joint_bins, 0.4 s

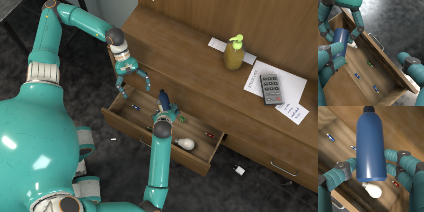R joints 91 27 -46 100 49 -69 65, 564 149 427, 20 63 -75, 96 2 27, 36, tips 0 -28 145, 12 26 146, -12 26 146. L joints 23 86 26 134 -74 61 -132, 454 214 536, 16 -63 -76, -99 -13 -10, 79, tips 0 49 145, 12 -47 147, -12 -47 147. Torso joints 54. Camera 454 -391 1737, 6 40 -92, 98 -21 -3

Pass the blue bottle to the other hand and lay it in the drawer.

117 148 127 188 128 109 143 44 128 128 128 128 128 128 128 128 128 128 128 128 128 128 128 128 160 128 128 128 128 128 128 128 128 128 128
